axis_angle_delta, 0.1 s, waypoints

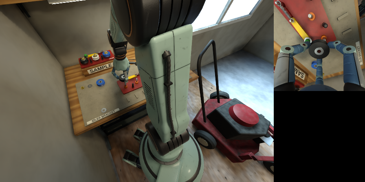R 292 -235 101, 1 -1 -100, 10 99 -1, 51, tips 0 -35 146, 29 17 146, -28 17 146. Base. Camera 9 144 574, 27 -54 -80, -90 -44 0

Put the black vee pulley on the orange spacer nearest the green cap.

position: -1.3 1.1 -0.1; rotation: 0.02 0.99 -0.14 0.6; gripper: 3.7; thumb: 0.0 2.1 -0.8; index: -2.5 -1.6 -1.2; middle: 2.5 -1.4 -1.2
base: 0.0 0.0 0.0
